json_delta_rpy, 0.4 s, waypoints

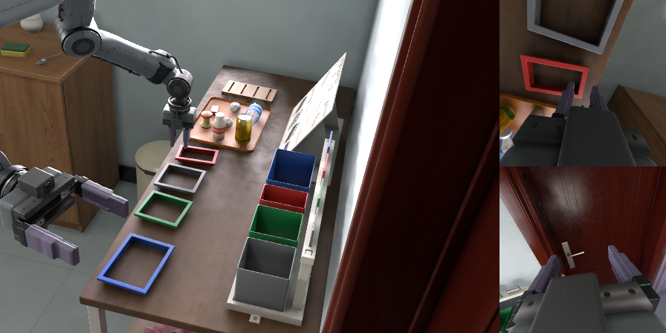R 438 -246 1286, 100 0 -4, 0 -100 0, 94. L 74 556 833, 0 0 -100, -95 -32 0, 32. Base. Camera 815 -651 1797, -30 75 -59, 90 44 9

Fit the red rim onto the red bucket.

{"left": {"position": {"x": 0.3, "y": -0.3, "z": -36.0}, "rotation": {"roll": 0.3, "pitch": 0.0, "yaw": -0.7}}, "base": {"forward": -0.1, "left": 0.4, "turn_left": 0.0}}
